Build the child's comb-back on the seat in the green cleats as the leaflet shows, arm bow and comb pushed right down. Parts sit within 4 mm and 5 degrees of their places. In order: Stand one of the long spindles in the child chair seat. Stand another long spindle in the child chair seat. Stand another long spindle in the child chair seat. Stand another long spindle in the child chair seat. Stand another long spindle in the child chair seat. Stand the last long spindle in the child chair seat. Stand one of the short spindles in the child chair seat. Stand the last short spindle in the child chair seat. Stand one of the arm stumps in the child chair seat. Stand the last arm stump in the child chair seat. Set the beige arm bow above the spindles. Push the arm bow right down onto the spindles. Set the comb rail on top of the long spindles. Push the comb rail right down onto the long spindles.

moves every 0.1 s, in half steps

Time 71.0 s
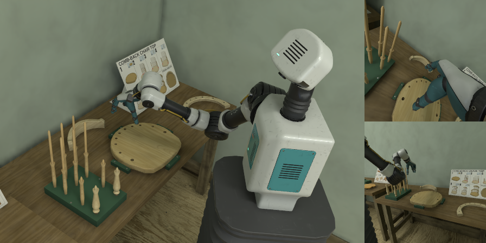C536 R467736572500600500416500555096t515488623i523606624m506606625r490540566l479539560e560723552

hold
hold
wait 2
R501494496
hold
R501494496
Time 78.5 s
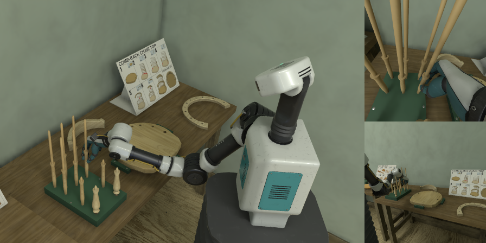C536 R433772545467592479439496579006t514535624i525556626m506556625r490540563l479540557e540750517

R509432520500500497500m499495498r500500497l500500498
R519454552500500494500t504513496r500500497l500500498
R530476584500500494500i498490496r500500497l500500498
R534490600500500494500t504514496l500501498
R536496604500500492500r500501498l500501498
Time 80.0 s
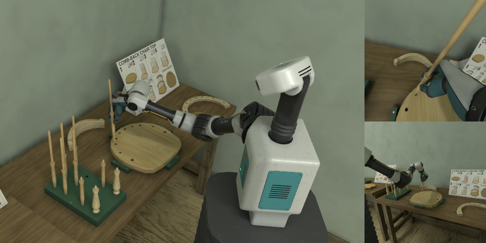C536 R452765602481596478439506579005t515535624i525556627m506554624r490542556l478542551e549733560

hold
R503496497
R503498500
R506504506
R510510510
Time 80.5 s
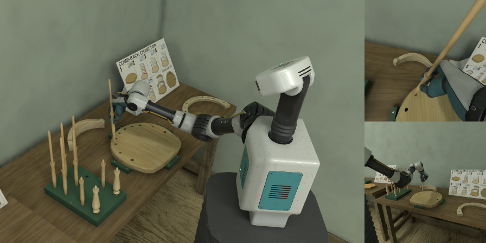C536 R452766602481596478439506579005t515535624i525556627m506554624r490542556l478542551e550733560

R510508507
Ri496486494m500497499
R501496499
hold
hold
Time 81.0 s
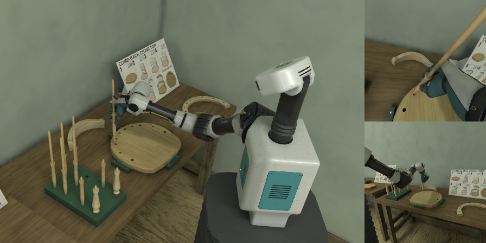C536 R453767603481596478439506579005t515535624i523557626m506554624r490542556l478542551e551733560

R503494497503500500500
R503494497506500497500
hold
hold
hold
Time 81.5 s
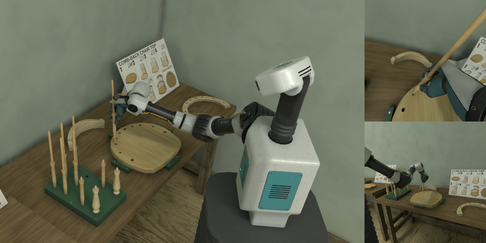C536 R453767603483597481439505579005t515535624i523557626m506554624r490542556l478542551e550733560

R501496496501500499500
R503498494503500497500
R504502496
R504508496m500498500
R504518496
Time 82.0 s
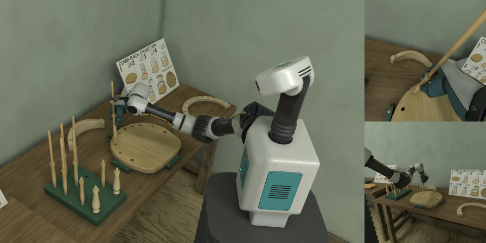C536 R454769603484597482440505579005t515535624i523557626m506554625r490542556l478542551e550734559

R504522496
R506514497
R503502497501500501500
hold
hold
hold
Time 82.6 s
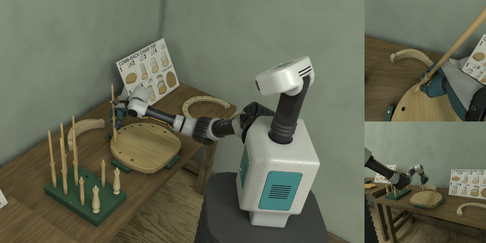C536 R454772603484597482439504579005t515535624i523557626m505554625r490542556l478542551e551735558

R499516496
R496534493t503512496i498489496m500499499
R497532492t501504499i500496499m500499500
R500512494t500499500i500501500m500501500
Rt500497500i499503500m500503500
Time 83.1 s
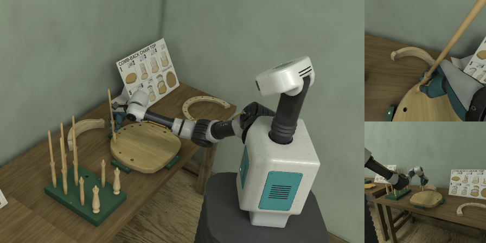C536 R453777602484597482439504579008t515533625i524558627m505554625r490542556l478542551e549737556

Rt500495500i499505500m500506500
Rt500487499i499516499m500517500r500500503l501498502
Rt500489500i500512499m500514501r500499504l500499502
Rt500495500i501507499m501509500r500498507l501498505
Rr500500504l500499504
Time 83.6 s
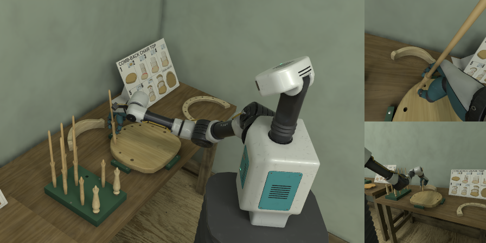C536 R453778602484597482439504579034t515522624i523571625m506570625r490541562l478540555e549737556

Ri501499500r500500504
R513490510i500499500l500500502
R532478525t500501500r500500502
R551460527l501500502
R561444509r500499501
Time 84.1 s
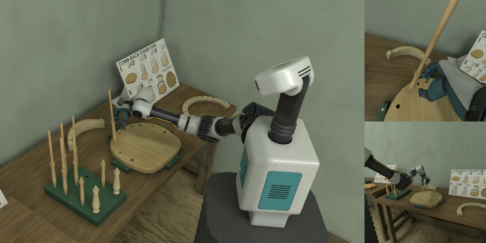C536 R460773606484597483440504580031t515524624i524570625m506570625r490541565l478539558e556735561

R550442476r500499501
R526454444499500501500l500500501
R496474421499500504500
R473492410497500506500
R457504403497500506500
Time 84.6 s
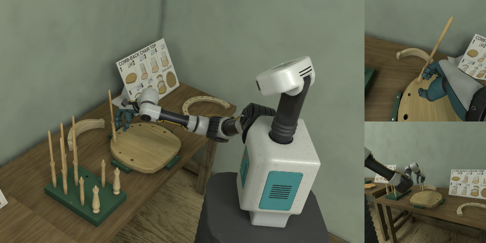C536 R461766590481596482440503580031t515524624i524570625m506570625r490540566l478539559e564736563

R449510400499500507500
R447512399499498507500
R449514400499498507500
R449514400499500507500
R447514399499500507500
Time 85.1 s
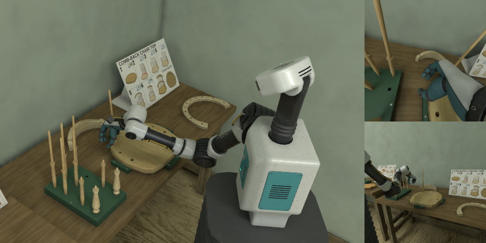C536 R448770565475595481439500579031t515524624i524570625m506570625r490540566l478539559e551748540

R446512401499500507500
R447514399500500508500
R447514399500500508500
R449512400499500507500
R459508419499500507500
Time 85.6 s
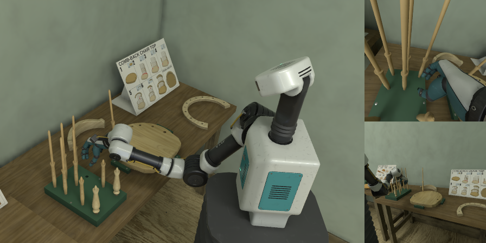C536 R434774540469593480439497579031t515524624i524570625m506570625r490540566l478539559e541750515

R479502458
R497500489
hold
hold
hold
hold
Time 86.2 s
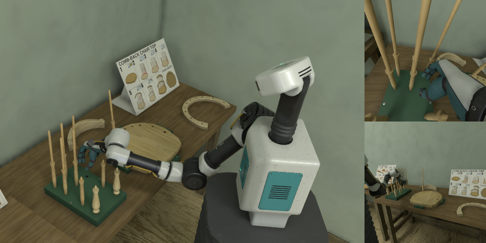C536 R432775538468593480439496579031t515524624i524570625m506570625r490540566l478539559e540750511

R487502488
R473510476
R468512472
R474510475t500505500i500495500m500496500
R484504485
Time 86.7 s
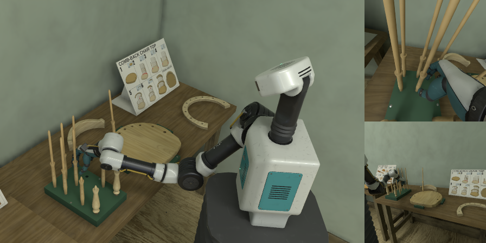C536 R426777533468593480439497579030t515525624i524569626m506570625r490540566l478539559e535747508

R493500493t500505500i500495500m500496500
Rt500505500i500494500m500495500
Rt500504500i500495500
Rt500504500i500494500m500495500
Rt500505500i500494500m500495500
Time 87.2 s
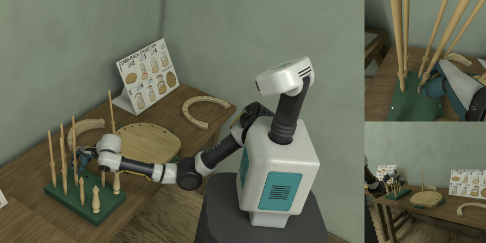C536 R425778532468593480439496579014t515532624i524560626m506562625r490540566l478539559e534747507

Ri500494500m500495500
Rt500501500i500497500m500495500
Rt500499499i500499499m500495500
Rt500502499i499498499m500499500
Rt501510498i499494499m500499499
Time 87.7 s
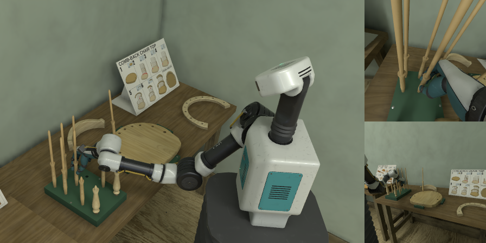C536 R425778532468593480439496579009t515532625i524557626m506556626r490540566l478539559e534747507

R503484497t501515496i499493498m500497498r500500497l501500497
R503458497i499492497
R503434500i498492497m499494497r500500497
R506418506t502513496r500500497l501500498
R519430529500496500500l501501498
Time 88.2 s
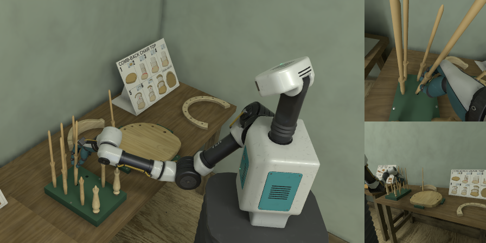C536 R426767533468593480439496579006t514536624i524556626m506557625r490540562l479539556e533746507

R539456563500490497500r500500497l500500498
R558486592499486496500t503514496i498492497m500493497r500501497l500500498
R564494604499486496500l500500498
R564496604500486494500i498491497r500501497l500501498
R563496602500484494500t502514495m500492496l500501498
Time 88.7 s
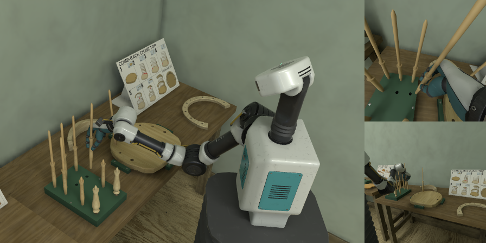C536 R438762554473593476431499573006t515536624i524556626m506557625r490541558l479540553e542748530

R563496602498484493500t502515495r500501498
R563496602497486494500l500501499
R564496604499486496500r500501499
R565496602500486494500r500502499
R563494602500484494500t502516495m499491496
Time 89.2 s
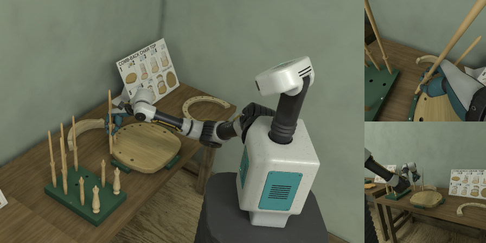C536 R454763581481594472422503563006t515536624i525556626m507557625r490542556l478542551e560737561

R560496599499486496500
R548496597499488496500
R534496591499488496500
R503494581500492497500
R466496564i497490496
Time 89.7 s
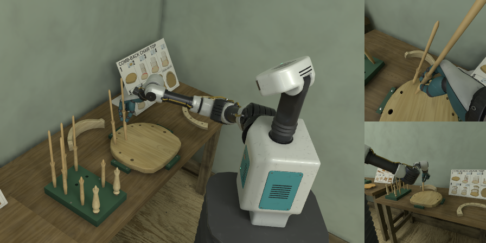C536 R464762605488594470416507554005t514536625i525556626m506557626r490543556l478542551e566722575

R440502545
R435510529
R448514514
R472508503
hold
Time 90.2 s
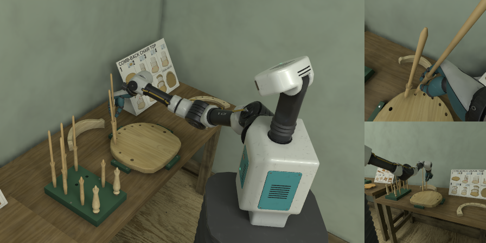C536 R451765613488594469416507554005t514536625i524555626m506557626r490543556l478542551e542721565

R504496496
hold
hold
R501502496
R506510497
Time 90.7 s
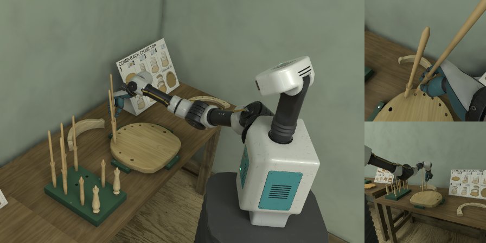C536 R452766613488595470416507554005t514536625i524555626m506557626r490543556l478542551e542722565

R508514497
R506512497
R504516496
R506522494
R507516496
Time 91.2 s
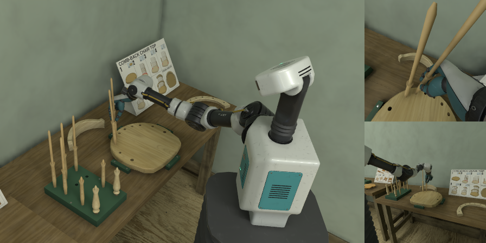C536 R452771612488595470416507554005t514536625i524555626m506557625r490543556l478542551e543723564

hold
R503496497t504516494m500491495
hold
hold
hold
hold
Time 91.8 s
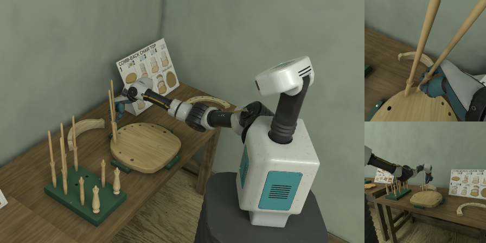C536 R453772612488595470416507554005t515536624i524555626m506557625r490543556l478542551e543723564

hold
R504492496
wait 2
R503496497
hold
R501500496
R501510496
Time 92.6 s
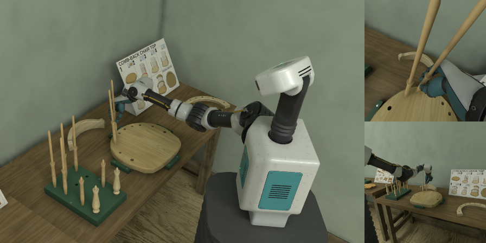C536 R453772612488595470416507554005t515536624i524555626m506557625r490543556l478542551e543724564

R500520497
R500524497
R499520496t501510497i499494498m500494497
R501512496t500502500i500499500m500499500
Rt500498500i500502500m500502500
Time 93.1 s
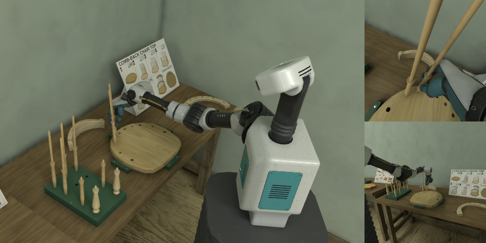C536 R452777612488595470416507554006t515535625i525555626m506557625r490543556l478542551e540723562

Rt500497500i500504500m500505501
Rt500493499i501510499m500509500r500499501l500499501
Rt500488499i499514499m500513500r500499502l500499504
Ri499511500m500508500r500498506l500499503
Rt500496500i499505500r500499504l501499505
